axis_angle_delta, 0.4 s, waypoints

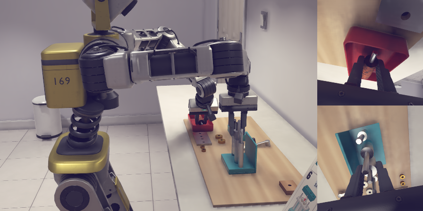R 449 4 125, 0 0 -100, -100 1 0, 24. L 392 363 38, 1 57 -82, -100 1 0, 24. Base. Camera 140 -1178 581, 5 96 -29, 100 -6 -3

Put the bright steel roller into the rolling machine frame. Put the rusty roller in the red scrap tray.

right position: 0.0 0.0 -1.2; rotation: -0.70 -0.41 -0.58 0.3; gripper: 0.0
left rotation: 0.79 -0.58 -0.18 0.1; gripper: 0.1
base: 0.0 0.0 0.0
